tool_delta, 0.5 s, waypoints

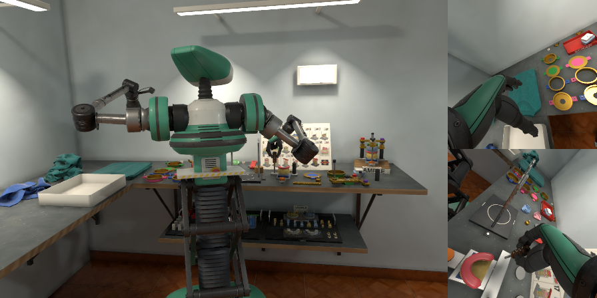R 274 406 1878, 0 100 1, -96 0 29, 14, tips 15 32 124, 23 59 125, 6 61 125, -10 41 57, -21 40 52. L -464 188 1811, -1 100 -1, 16 0 -99, 96, tips 15 12 123, 21 -106 124, 4 -106 125, -13 -107 122, -28 -104 102. Base. Camera 523, -1 19 98, 100 3 0

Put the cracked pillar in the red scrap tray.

R504538434500500469486t502510497i500495498m500493498r499502499l500501499 L500500500 B500500500
